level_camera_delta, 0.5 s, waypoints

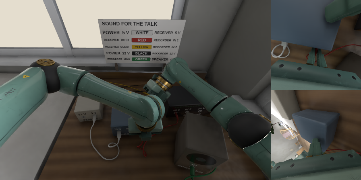R 33 431 324, -60 70 -39, 69 70 18, 0. L 32 484 232, 0 99 13, 100 -1 6, 9. Base. Head 13 45. Camera 1312, 0 70 71, 100 0 0

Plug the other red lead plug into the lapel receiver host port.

R500509499499500498500 L498501514508500500492 B500500500
